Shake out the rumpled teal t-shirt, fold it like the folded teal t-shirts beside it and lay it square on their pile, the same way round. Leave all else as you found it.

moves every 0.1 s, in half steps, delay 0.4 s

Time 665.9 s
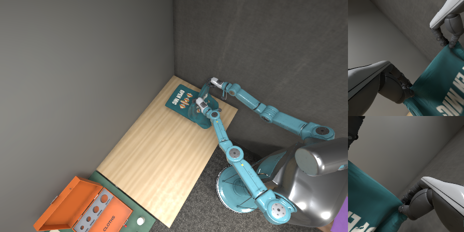C565 R563779451454580539439440551000t514533624i521548625m504548626e656759375 L536779411463580547549560437001t515468624i521452625m504451626e582740303

hold
hold
hold
hold
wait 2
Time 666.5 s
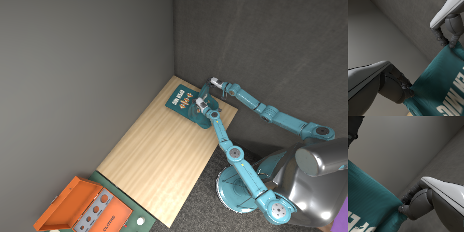C565 R563779451454580539439440551000t514533623i521548625m504548626e656759375 L536779410463580547549560437001t515468624i521452625m504451626e582740303

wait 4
B501500500
R504500496 L504500498 B503501500
R506500494 L506500494 B504501500
R508500492 L508502490 B506501499
R510500490 L510500490 B508502499
R514500491 L514500491 B509502499
R515502487 L515500487 B510502499
R519500485 L519500483 B511502499
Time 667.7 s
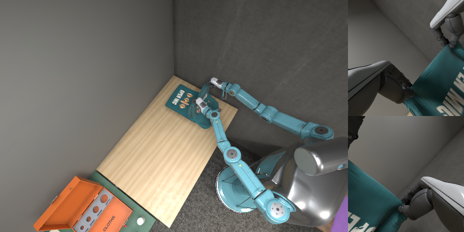C565 R562779451454580539439440551000t514533623i521548625m504548626e656761376 L536779410463580547549560437001t515468624i521452625m504451626e578741302

R521500485 L521500483 B512503499
R521500483 L521500483 B513503499
R521500483 L521500481 B514503499
R523500483500498500500 L523500481500498500500e483504485 B515503499
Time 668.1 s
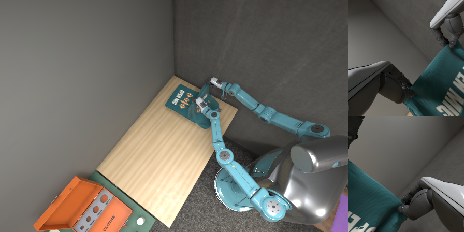C565 R562779451454580539439440551000t514533623i521548625m504548626e656765377 L536779411463580547549560437001t515468624i521452625m504451626e569743300

R523500481 L525500481e485502487 B516503498
R523500481 L525500481 B516503498
R525500481 L525502479 B515503499
R525500481 L523500479 B515503499
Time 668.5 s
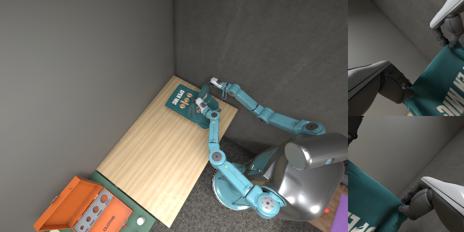C565 R562779451454580539439440551000t514533623i521548625m504548626e656770378 L536779410463580548549560437001t515468624i521452625m504451626e559746299

R523500479 L525498479 B515503499
R521500481 L523500481 B514503498
R521500483 L521502483 B514503498
R521500485 L523500483 B513503499
